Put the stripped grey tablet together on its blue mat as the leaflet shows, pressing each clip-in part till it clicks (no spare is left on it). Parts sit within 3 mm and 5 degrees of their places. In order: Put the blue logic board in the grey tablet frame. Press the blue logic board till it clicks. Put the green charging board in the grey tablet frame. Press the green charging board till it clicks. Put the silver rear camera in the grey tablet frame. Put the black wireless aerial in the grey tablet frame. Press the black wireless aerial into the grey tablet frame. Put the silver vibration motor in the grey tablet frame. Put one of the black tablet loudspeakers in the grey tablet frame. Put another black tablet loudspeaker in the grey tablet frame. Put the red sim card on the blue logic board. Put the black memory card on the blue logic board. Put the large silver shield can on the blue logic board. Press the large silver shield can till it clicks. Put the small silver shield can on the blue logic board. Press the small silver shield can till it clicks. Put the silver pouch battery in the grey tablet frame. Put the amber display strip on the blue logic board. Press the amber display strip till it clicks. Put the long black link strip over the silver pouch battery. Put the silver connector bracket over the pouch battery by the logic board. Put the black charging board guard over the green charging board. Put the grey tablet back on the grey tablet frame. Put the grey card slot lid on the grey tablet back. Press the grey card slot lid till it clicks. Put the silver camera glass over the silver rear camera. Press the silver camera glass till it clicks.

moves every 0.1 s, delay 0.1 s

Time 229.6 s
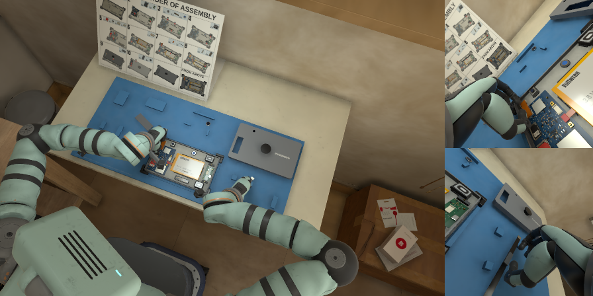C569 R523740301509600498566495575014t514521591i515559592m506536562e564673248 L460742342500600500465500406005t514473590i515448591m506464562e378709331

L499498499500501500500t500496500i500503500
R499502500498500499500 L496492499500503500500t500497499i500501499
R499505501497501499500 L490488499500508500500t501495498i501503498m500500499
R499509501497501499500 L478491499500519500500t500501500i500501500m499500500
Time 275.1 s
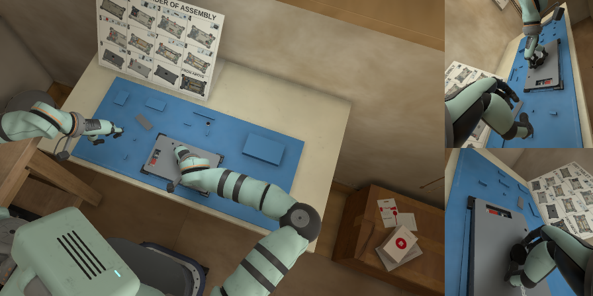C569 R478743326499600501461499592013t514521590i515555591m505537553e550680269 L427715334500600500408500460014t514479590i514442592m506464562e334685312

R501510499
R501510499500500499500
hold
hold
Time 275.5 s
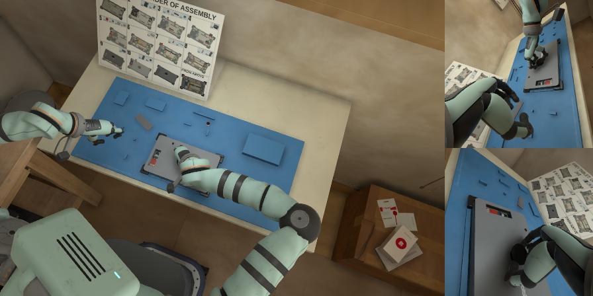C569 R478743326500600501461499592013t514521590i515555590m505537553e550680269 L427715334500600500408500460014t514479590i514442592m506464562e334685312

R500499500500500500500
hold
hold
hold
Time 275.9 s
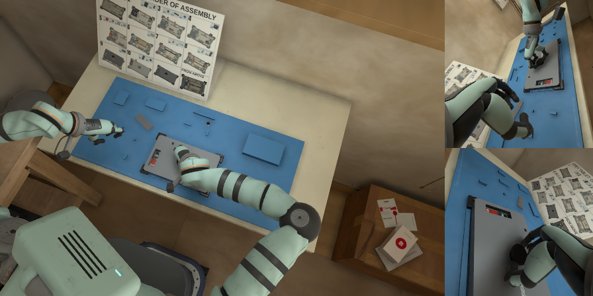C569 R478743326500600501461499592013t514521590i515555591m505537553e550680269 L427716335500600500408500460014t514479590i514442592m506464562e334685312

R500498498
hold
hold
hold
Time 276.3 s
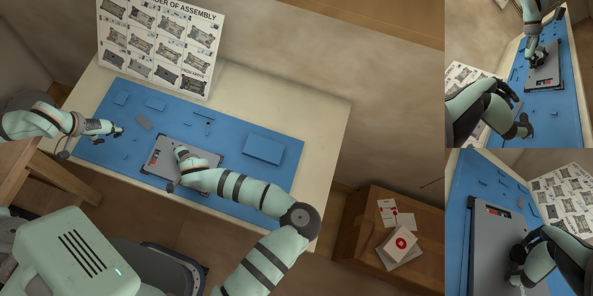C569 R478743326500600501461499592013t514521591i515555591m505537553e550680269 L427715334500600500408500460014t514479590i514442592m506464562e334685312

R500499499t500504499i501491497
R501504499t500502499i500496499
R501509499499500500500t500499500i500500501
R501510499t500498500i500501500
Rt500497501i500502501
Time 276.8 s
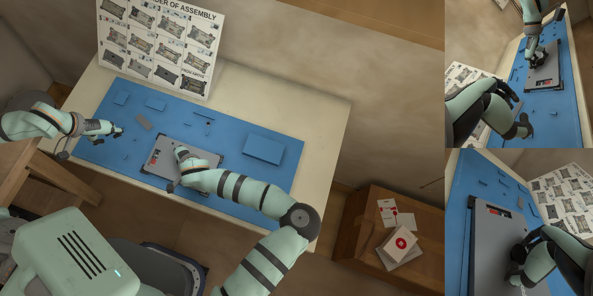C569 R478743326500600501461499592013t514521589i515556590m505537553e550680269 L427715334500600501408501460014t514479590i514442592m506464562e334685312

Rt500496502i500503502
Rt499493502i499507502m500500501
Rt498488503i498515503m500499505
Rt497486503i497518503m500500505
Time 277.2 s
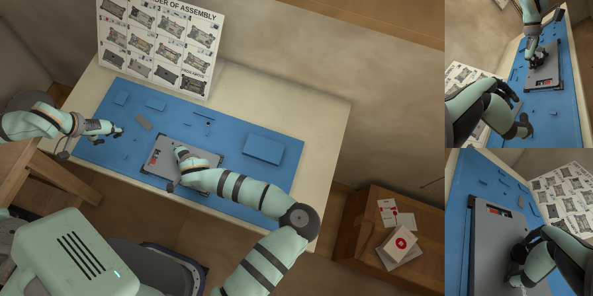C569 R478744326500600501461499592015t514520588i515557589m505537554e550680270 L427715334500600500408500460014t514479590i514442592m506464562e334685312

Rt498484502i497518502m500500505
Rt499483501i497514501m500500505
Rt501482500
Rt501481499
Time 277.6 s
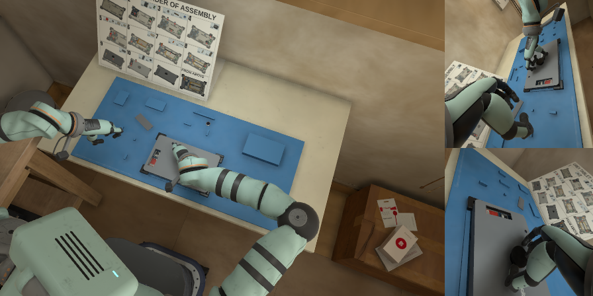C569 R477743327500600501461500592025t511516591i513572591m505537560e549680270 L426715334500600500408501460014t514479590i514442592m506464562e334685312

R504508496t501493500i500495501
R504506496t502502499i502488499m500500499
R504503496t502506498i502484498m500500497
R503499497t501507498i502486498
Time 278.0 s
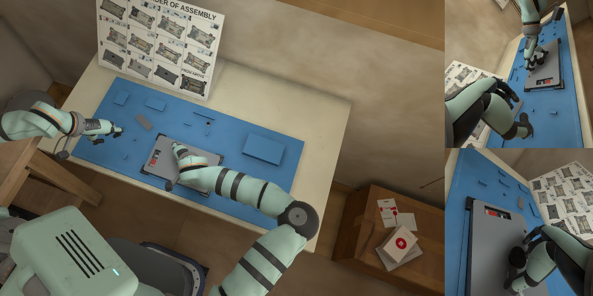C569 R478743327501600500461500592026t513515591i513570590m505537561e550679269 L427716335500600500408500460014t514479590i514442592m506464562e334685312

R501494498t501503500i501493500m500500497
R500489499t499492501i499506502m500500503
R499487499t499490501i499508502
R499488498
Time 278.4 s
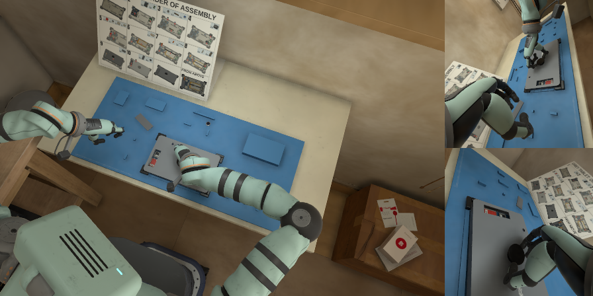C569 R479740326500600500461500592024t513514591i513564591m505536560e550677269 L427715334500600500408500460014t514479590i514442592m506464562e334685312

R500492498t500498500i500502500
hold
hold
R501491499t500501500i500498500 L505503507500497500500t500502500i500499500
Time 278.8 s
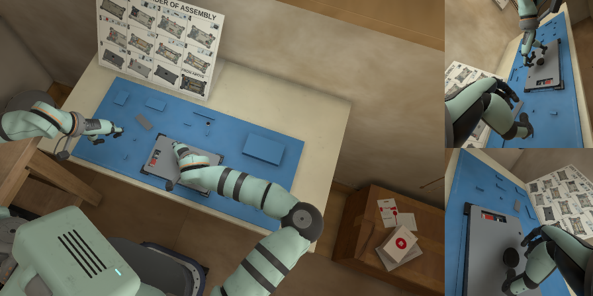C569 R478738326500600500461500592030t513510591i513568591m505537562e550676269 L427715334500600500408500460014t514479590i514442592m506464562e334685312

R502483498t501506500i501492500 L509507516500494500500
R507476497500501500500i501495500 L515512526500490500500
R514472495500503500500i501495500 L520517535500487500500
R527477492500505500500t500503500i500495500 L523520540501485501500
